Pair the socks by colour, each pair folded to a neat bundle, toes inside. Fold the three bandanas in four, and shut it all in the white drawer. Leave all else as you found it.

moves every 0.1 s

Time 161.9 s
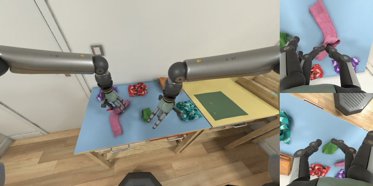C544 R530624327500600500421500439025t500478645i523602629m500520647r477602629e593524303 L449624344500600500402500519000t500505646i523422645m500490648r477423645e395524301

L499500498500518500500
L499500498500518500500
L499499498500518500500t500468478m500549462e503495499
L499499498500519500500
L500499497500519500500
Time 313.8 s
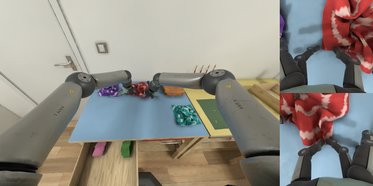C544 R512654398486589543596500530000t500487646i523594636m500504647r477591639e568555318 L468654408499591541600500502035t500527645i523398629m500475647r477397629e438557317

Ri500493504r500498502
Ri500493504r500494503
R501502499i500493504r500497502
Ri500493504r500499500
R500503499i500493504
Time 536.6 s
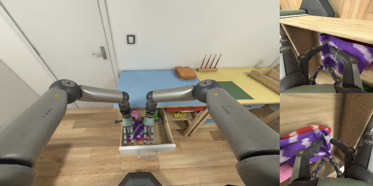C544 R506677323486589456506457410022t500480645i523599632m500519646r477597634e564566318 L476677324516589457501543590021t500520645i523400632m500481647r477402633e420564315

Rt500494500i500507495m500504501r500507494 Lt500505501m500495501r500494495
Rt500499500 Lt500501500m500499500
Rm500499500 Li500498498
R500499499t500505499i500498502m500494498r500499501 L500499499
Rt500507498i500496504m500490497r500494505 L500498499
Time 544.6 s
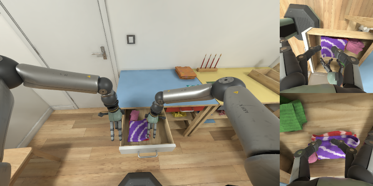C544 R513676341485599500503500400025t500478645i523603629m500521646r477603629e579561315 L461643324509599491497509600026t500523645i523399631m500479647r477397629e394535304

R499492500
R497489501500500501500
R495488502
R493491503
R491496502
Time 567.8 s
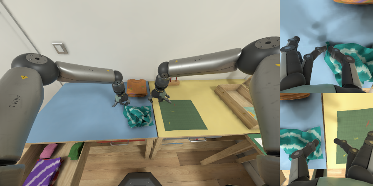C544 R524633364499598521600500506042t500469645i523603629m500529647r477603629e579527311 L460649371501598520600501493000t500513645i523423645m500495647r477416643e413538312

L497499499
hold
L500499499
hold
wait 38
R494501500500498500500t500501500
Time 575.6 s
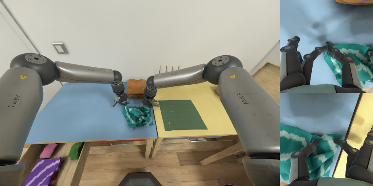C544 R507655367494598520595500530039t500471645i523603629m500528646r477603629e564542318 L460648371501598520600501493000t500513645i523423645m500495647r477415643e413538312

Rt500505500m500495500
Rt500505500m500496500
Rt500505500m500496500
Rt500505500m500496500
R502503498t500505500m500496500
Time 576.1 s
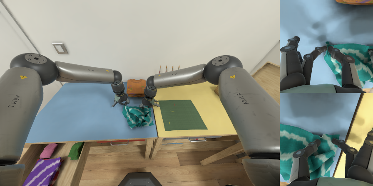C544 R507655367493598520595500530029t500475645i523603629m500522646r477603629e564542318 L460648371501598520600501493000t500513645i523423645m500495647r477415643e413538312

Rt500505500m500496500
Rt500506500m500496500
R503502499m500496500
Rt500506499m500496500
R502503499t500506499m500496500
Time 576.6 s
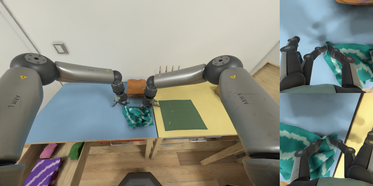C544 R507655367493598520595501530020t500479645i523603629m500517646r477603629e564542318 L460648371501598520600501493000t500513645i523423645m500495647r477415643e413538312

Rm500496500
R502502499t500505500m500495500
Rt500505500
Rt500505500m500495500
R502503499t500505500m500496500
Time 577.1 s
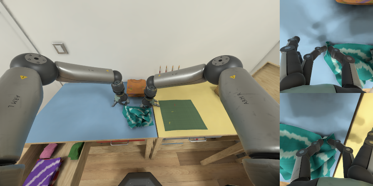C544 R507655367493598520595501530010t500483645i523603629m500511646r477603629e564542318 L460648371501598520600501493000t500513645i523423645m500495647r477415643e413538312

Rt500506500m500496500
R503502499t500506500m500495500
Rt500506499m500495500
Rt500506500m500495500
R502503499t500506500m500494500
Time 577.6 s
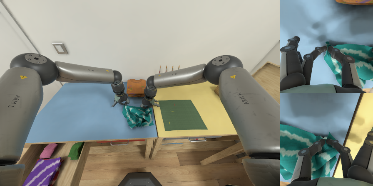C544 R507655367493598520595500530001t500488646i523603629m500507647r477603629e564542318 L460648371501598520600501493000t500513645i523423645m500495647r477415643e413538312

Rt500506499m500494499
R502503499t500508497i500499500m500489495r500499501
R502503499t500520490i500496503m500471483r500496504
Rt500531481i500494505m500458468r500494505
Rt500534478i500494505m500455462r500494505
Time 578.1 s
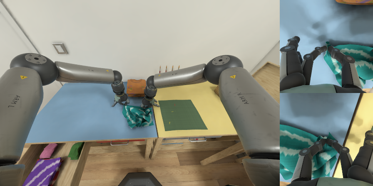C544 R507655367493598520595500530000t500489646i523598633m500505647r477598633e564542318 L460648371501598520600501493000t500513645i523423645m500495647r477415643e413538312

Ri500494505m500455463r500494505
Rt500533479i500493505r500494505 L500499499
Ri500493504r500493505
Ri500493504
Ri500493504
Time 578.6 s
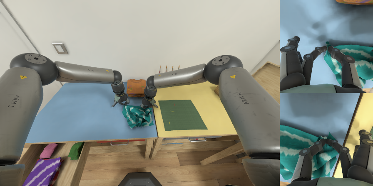C544 R507655367493598520595500530000t500489646i523588639m500505647r477589640e564542318 L460648371501598520600501493000t500513645i523423645m500495647r477415643e413538312

Ri500493504r500496502
Ri500494503r500495503
Ri500494503r500495503
Ri500495503r500495502
Rr500497501
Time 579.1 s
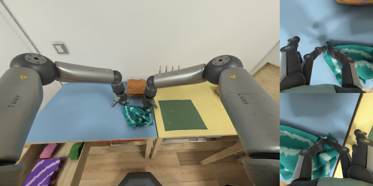C544 R507655367493598520595500530000t500489646i523579644m500505647r477582643e564542318 L460648371501598520600501493000t500513645i523423645m500495647r477415643e413538312

Rr500497501
Rr500496502
hold
hold
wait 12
R501497498 L500497499
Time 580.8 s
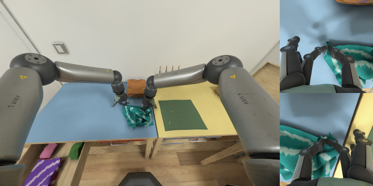C544 R507654367494598520595500530000t500489646i523578645m500505647r477578645e564542318 L460648371501598520600501493000t500513645i523423645m500495647r477415642e413538312

R501492498 L500494499
R501485499500502500500t500531481i500499500m500458467r500499500 L500491499
R500480498500504500500t500526485i500497501m500464475r500497501 L500489499
R500479498500509500500t500520490i500496501m500472483r500496502 L500488497501499499500
R499481497500514500500t500517492i500498501m500475486r500498501 L499488496
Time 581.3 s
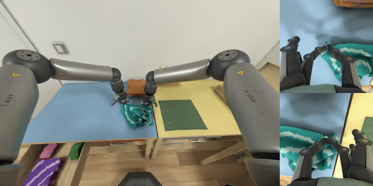C544 R507646366496598520598500520000t500489646i523575646m500505648r477575646e565537317 L459643370501598521600500494000t500513645i523423645m500495647r477415642e412535311

R498483496500517500500i500501500r500500499 L498489495500499499500
R498484496500517499500t500521489i500502499m500471482r500502499 L497490494500499500500
R499487496500513499500t500524487i500502499m500466478 L497492494500499500500
R499492496500509500500t500526485m500463474 L498494495
R499496498t500521489i500499500m500470481r500499500
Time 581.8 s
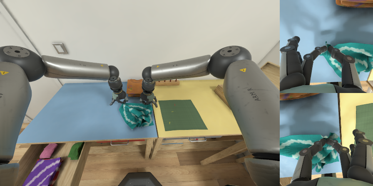C544 R506640365501598521600500496000t500490646i523577645m500505648r477577645e563534316 L458639368501598521600500495000t500513645i523423645m500495647r477415642e409532309

R501499499500501500500t500517492m500475486
Ri500500501r500500501
Ri500501500r500501500
R500499499i500501500
Ri500501499r500501499 L500499498
hold
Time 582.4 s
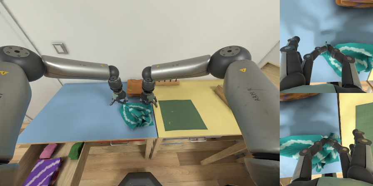C544 R507640365501598521600500496000t500489646i523577646m500506648r477577646e563534316 L458640368501598521600500495000t500513645i523423645m500495647r477415642e408532309

hold
hold
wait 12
R500492495500501500500 L501492496
R500484490500502500500 L501485492501501500500
R501476485500503500500 L500476489501503500500
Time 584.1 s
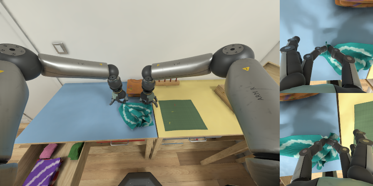C544 R506637363501598520600500495000t500489646i523578645m500506648r477578645e564532315 L458636367502598521600500495000t500513645i523423645m500495647r477414642e407530308

R502470482500504500500 L500470487500504500500
R502467482500504500500 L501467488500504501500
R501467483500505500500 L502467489499504501500
R502468485500505499500t500521490m500470482 L502468491499504500500
R502467486500504499500t500520490i500499500m500472483r500499500 L502467493500504500500
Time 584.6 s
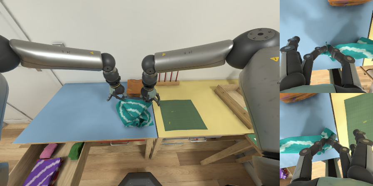C544 R507619354503598521599500486000t500489646i523578645m500506648r477578645e568522311 L459619361503598521599500487000t500513645i523423645m500495647r477414642e403520303

R502467488500504500500t500519491m500473484e501477489 L501467495500505500500
R502466489499505500500t500517492m500475486e498470485 L502466497500505500500
R502466490500506500500i500501500e497473486 L503466498500505501500
R502467491500507500500r500501500e496475486 L504467499500506500500
R503466492500507499500e495473483 L506466501501508500500
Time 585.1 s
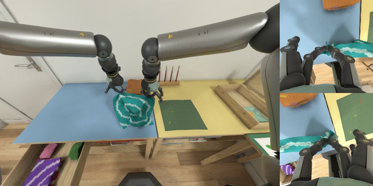C544 R508601349505598521597500476000t500489646i523578645m500506648r477577645e568508304 L460601360505598521597500477000t500513645i523423645m500495647r477414642e403511297

R504465493501507499500e495476483 L506466503501508500500
R504466493501507500500e495476481 L507466503500507500500
R505466493500507500500e495476481 L508465504500507500500
R505466494500507499500e494479482 L509466506501507500500
R505465495501507499500e492478479 L510465508501507500500
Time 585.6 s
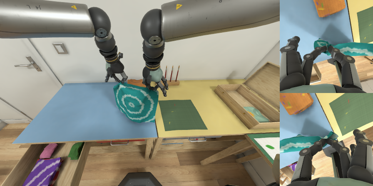C544 R510582346509597521593500463000t500489646i523578645m500506648r477578645e566493293 L464582363508597522593500463000t500513645i523423645m500495647r477414642e407502293

R505466496501507500500e493481480 L510466509501507500500
R505466497501507500500e492482480 L510466510501507500500
R505472497500506499500e490484482 L509472508500506500500
R503480498500504500500e491490488 L506481506500504500500
R501490499500502500500 L503490504
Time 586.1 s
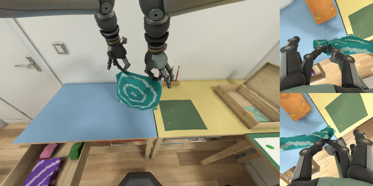C544 R513566345511597521588500453000t500489646i523578645m500506648r477578645e563484282 L469566369511597521588500453000t500513645i523423645m500495647r477414642e416496292

R500497499
R500499500 L500499499501500499500
hold
L499499498500500500500
hold
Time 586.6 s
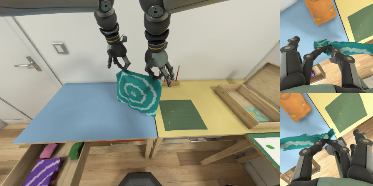C544 R513565345512597521588500452000t500489646i523578645m500506648r477578645e563484282 L469566369512597522588500453000t500513645i523423645m500495647r477414642e416496291

hold
hold
hold
hold
hold
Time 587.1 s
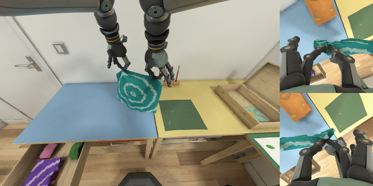C544 R513565345512597521588500452000t500489646i523578645m500506648r477578645e562484282 L469566369511597521588500453000t500513645i523423645m500495647r477414642e416496291

B500501500
B500507500
B500517500
B500527500
B500536501
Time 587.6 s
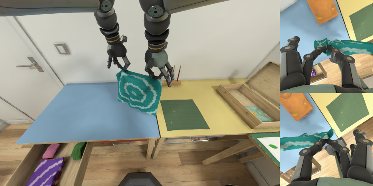C544 R512566345511597521588500452000t500489646i523578645m500506648r477578645e561484282 L469565369511597521588501453000t500513645i523423645m500495647r477414642e415496291

B501545501
B501552500
B500557500
B500561501
B501564501
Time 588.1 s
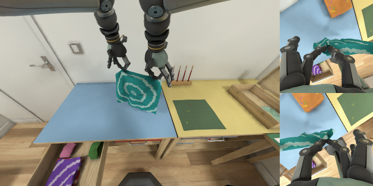C544 R513566345512597521588500452000t500489646i523578645m500506648r477578645e562484281 L469566369511597521588500453000t500513645i523423645m500495647r477413642e416496291

B501567501
B500566500
B500566501
B501563501
B501558501
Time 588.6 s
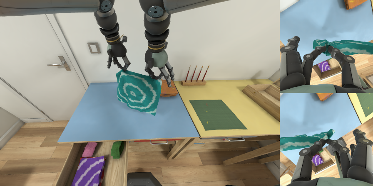C544 R513565345512597521588499452000t500489646i523578645m500506648r477578645e563484282 L469566369512597522588500453000t500513645i523423645m500495647r477413642e417496291

B500553500
B500546500
B501539500
B501530500
B500521500
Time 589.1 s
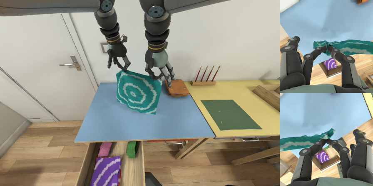C544 R513565345512597521588499452000t500489646i523578645m500506648r477578645e564484282 L470566369512597522588500453000t500513645i523423645m500495647r477413642e417496291

B500511500
hold
hold
hold
hold
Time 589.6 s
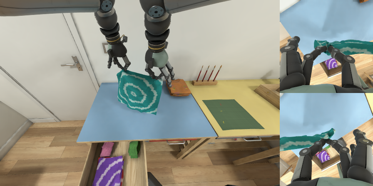C544 R513565345511597521588500452000t500489646i523578645m500506648r477578645e562484282 L469565369511597521588500453000t500513645i523423645m500495647r477413642e416496291

hold
hold
hold
hold
hold
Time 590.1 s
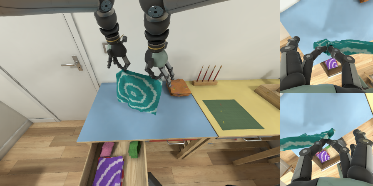C544 R513565345512597521588500452000t500489646i523578645m500506648r477578645e562484282 L469566369511597522588500453000t500513645i523423645m500495647r477413642e416496291

hold
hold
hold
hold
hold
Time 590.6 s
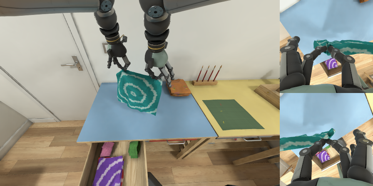C544 R513565345512597521588500452000t500489646i523578645m500506648r477578645e562484282 L469566369511597522588500453000t500513645i523423645m500495647r477413642e416496291

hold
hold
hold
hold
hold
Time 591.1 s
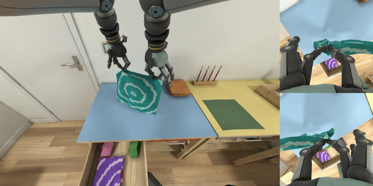C544 R513565345512597521588500452000t500489646i523578645m500506648r477578645e562484282 L469566369511597522588500453000t500513645i523423645m500495647r477413642e416496291

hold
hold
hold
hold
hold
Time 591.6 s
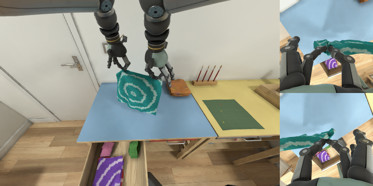C544 R513565345512597521588500452000t500489646i523578645m500506648r477578645e562484282 L469566369511597522588500453000t500513645i523423645m500495647r477413642e416496291

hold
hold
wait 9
R508499507 L507499508
R516500516501500500500 L515500518501500500500
R524502524502500499500 L523502526501500499500
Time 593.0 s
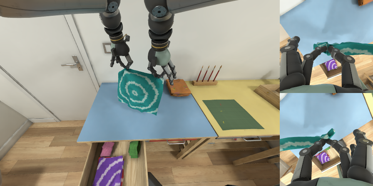C544 R517566350512597522588500452000t500489646i523578645m500506648r477578645e564484283 L474566375512597522588500453000t500513645i523423645m500495647r477413642e422497294

R527502528502500499500 L526502529502501499500
R525502525502500499500 L523502526502501499500
R519503517502501499500 L517502519502500499500
R512503509502501499500 L510503511503500499500
R505505503502500499500 L504505504
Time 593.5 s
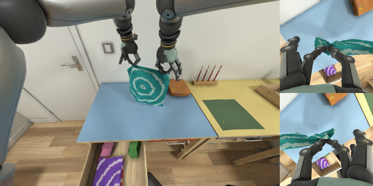C544 R528568361514596525588500452000t500489646i523578645m500506648r477578645e566487285 L483568386513596525588500452000t500513645i523423645m500495647r477413642e436503299

R499511496 L499511497
R495517490 L494517490
R492523485 L491523484
R489526481500500501500 L489526480
R488526479 L488526478499501500500
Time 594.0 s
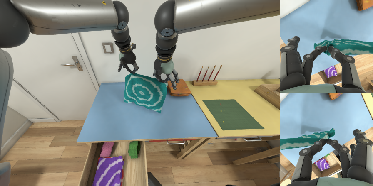C544 R524580354513596525588500452000t500489646i523578645m500506648r477578645e569490287 L479580379513596525588500452000t500513645i523423645m500495647r477413642e425505300

R489524478e499505506 L488524479
R490522479499500500500 L488522479
R489521479 L489520479
R489519479 L489519480
R489519479 L488519479
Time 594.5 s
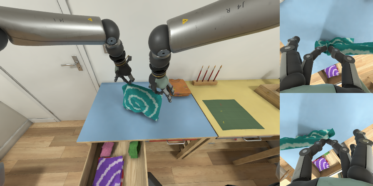C544 R518592343513596524588500452000t500489646i523578645m500506648r477578645e569492291 L473592368514596524587500451000t500513645i523423645m500495647r477413642e411508299

R489519478 L488518477
R488517477 L488517477
R488516476 L487517476
R488516476 L487515477
R491512481 L490511481
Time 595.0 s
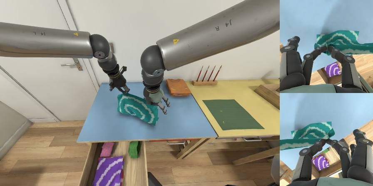C544 R512601331513596524588500452000t500489646i523578645m500506648r477578645e565495294 L467601356514596524587500451000t500513645i523423645m500495647r477413642e400511296

R493508486e491500502 L493508486
R497504492e494499500 L496504492
Re498501501
hold
hold
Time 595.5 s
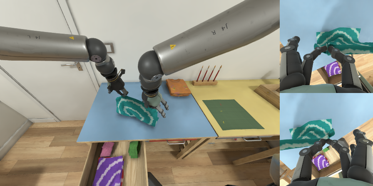C544 R510603329513596524588500452000t500489646i523578645m500506648r477578645e562494294 L465603354514596524587500451000t500513645i523423645m500495647r477413642e396512295

hold
hold
hold
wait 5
R496502496 L496502496
R492505493 L492505492500499501500
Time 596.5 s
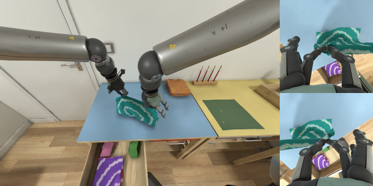C544 R509604328513596524588500452000t500489646i523578645m500506648r477578645e561495295 L464603353514596524587500451000t500513645i523423645m500495647r477413642e396513295

R487508490500499500500 L487508488
R485510488500498500500 L484510486500499500500
R484512486 L483512484500498500500
R485513486501499500500 L484513484
R487513486501499500500 L486513483500499500500
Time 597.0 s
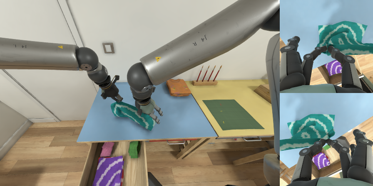C544 R502610322513596525589500454000t500489646i523578645m500506648r477578645e553497298 L456610346512596524589500454000t500513645i523423645m500495647r477413642e388516292

R488513485500499500500 L488513483500499500500
R490514484 L490513483
R491515483500499500500 L491514482e490505495
R492515482 L491515482
R493515482 L492514482
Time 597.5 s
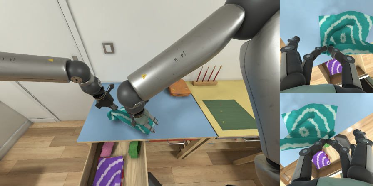C544 R495618314513596525589500455000t500489646i523578645m500506648r477578645e543502301 L450618337512596525589500455000t500513645i523423645m500495647r477413642e381520288

R493515481 L493515481
R494515481 L494515482
R496513484 L496513485
R498509488e490505500 L498509488
R500504494e495501499 L500504494
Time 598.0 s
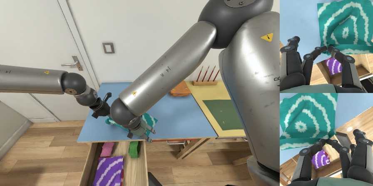C544 R492626305513596525589500455000t500489646i523578645m500506648r477578645e535506302 L447626329512596524589500455000t500513645i523423645m500495647r477413642e377524286

L501500497
hold
hold
hold
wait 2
L502499500
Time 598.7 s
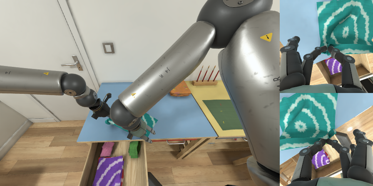C544 R492626305513596525589500455000t500489646i523578645m500506648r477578645e535506302 L447626328512596524589500455000t500513645i523423645m500495647r477413642e376524286

hold
hold
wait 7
R505500502 L504499501500499500500
R510500505499499501500 L508499503499498500500
R514499510497498502500 L512499506498498501500
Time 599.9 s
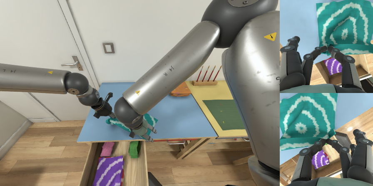C544 R494626306512596524590500455000t500489646i523578645m500506648r477578645e538506303 L449626329512596524590500456000t500513645i523423645m500495647r477413642e379524288

R517499514497498501500 L514500510498498502500
R516500515498498501500 L513500512498498501500
R514500515498498501500 L512500512498498501500
R511501516498499501500 L510501514498499501500e519497513
R511504518498500501500 L510503516498500501500
